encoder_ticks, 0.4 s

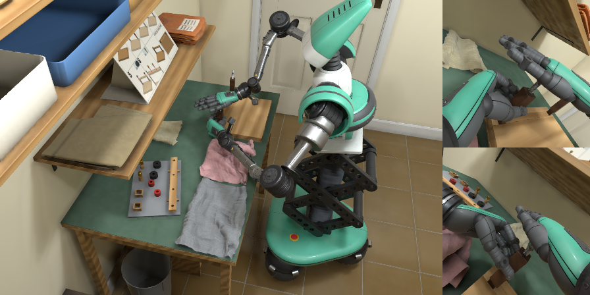R joints -66 146 55 120 4 -48 108, 524 20 108, 40 23 -88, 77 43 47, 29, tips 56 104 75, 26 142 99, 4 153 102, -17 144 98, -39 121 88. L joints 47 52 -66 106 6 6 125, 506 6 95, -4 -97 -22, -99 6 -9, 19, tips 17 -29 127, 21 -63 127, 4 -62 125, -13 -61 122, -28 -67 109. Torso joints 198. Base. Camera 133 1469 1286, 18 -72 -67, -97 -25 0
1293,3710,2671,3416,2095,1501,3280,29,56,104,75,26,142,99,4,153,102,-17,144,98,-39,121,88,2577,2639,1295,3248,2120,2121,3472,19,17,-29,127,21,-63,127,4,-62,125,-13,-61,122,-28,-67,109,198,0,0,2048

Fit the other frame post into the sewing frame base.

1289,3715,2659,3411,2078,1503,3298,29,56,104,74,26,145,96,4,153,102,-17,144,98,-40,123,85,2576,2637,1294,3242,2119,2124,3471,4,15,-43,124,20,-55,125,4,-59,124,-12,-58,121,-27,-67,109,198,0,0,2048
